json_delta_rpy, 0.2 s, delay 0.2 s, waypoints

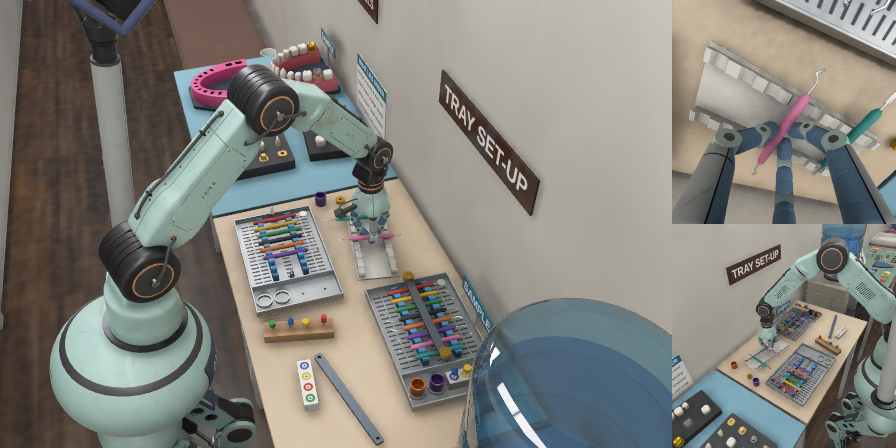R 463 243 40, 1 0 -100, 6 100 1, 12, tips 0 -16 147, 11 7 147, -10 7 147. Base. Camera 212 -934 1168, 10 73 -67, 99 -16 -2

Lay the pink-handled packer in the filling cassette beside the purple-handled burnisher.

{"arm": {"position": {"x": -103.5, "y": -13.8, "z": 30.0}, "rotation": {"roll": 0.0, "pitch": 0.6, "yaw": -0.1}, "grip": 0.01, "thumb": {"thumb_x": 0.0, "thumb_y": 6.2, "thumb_z": -2.9}, "index": {"index_x": -3.4, "index_y": -3.6, "index_z": -1.9}, "middle": {"middle_x": 4.2, "middle_y": -4.7, "middle_z": -2.8}}, "base": {"forward": 0.0, "left": -0.1, "turn_left": 0.0}}
